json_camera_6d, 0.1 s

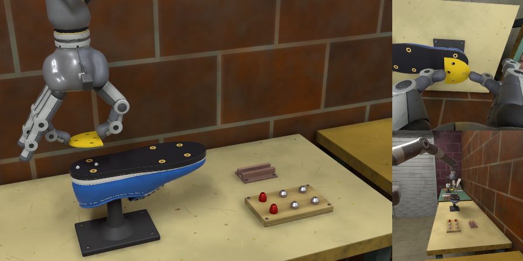R -209 13 955, 1 91 41, -94 15 -31, 48, tips 0 -37 159, 30 106 171, 0 34 161, -30 106 171. Base. Camera 626, -1 -91 -41
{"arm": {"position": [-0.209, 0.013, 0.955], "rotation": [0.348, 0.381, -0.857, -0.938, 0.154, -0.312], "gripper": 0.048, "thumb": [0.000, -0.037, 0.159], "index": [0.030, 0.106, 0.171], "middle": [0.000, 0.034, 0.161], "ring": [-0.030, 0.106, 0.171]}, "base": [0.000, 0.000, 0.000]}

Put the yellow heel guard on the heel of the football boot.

{"arm": {"position": [-0.211, 0.018, 0.955], "rotation": [0.349, 0.381, -0.856, -0.937, 0.149, -0.316], "gripper": 0.033, "thumb": [0.000, -0.035, 0.159], "index": [0.030, 0.106, 0.171], "middle": [0.000, 0.030, 0.159], "ring": [-0.030, 0.106, 0.171]}, "base": [0.000, 0.000, 0.000]}
